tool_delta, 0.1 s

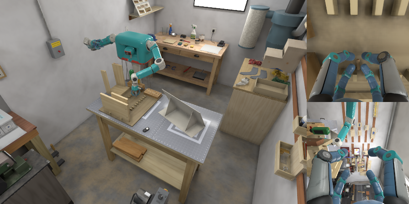R -568 714 1844, 86 0 -51, -36 -71 -61, 56, tips 0 -34 123, 35 0 123, 0 35 123, -35 0 123. L -189 1125 1494, 0 100 0, 24 0 -97, 23, tips 0 19 122, 17 0 122, 0 -17 122, -18 0 122. Base. Camera 2123, 0 63 77, 100 0 0

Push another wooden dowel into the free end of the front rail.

R500500500500500500499t500501500i500500500m500499500r500500500 L500500500500500500510t500505501i507500501m500493501r493500501 B500500500
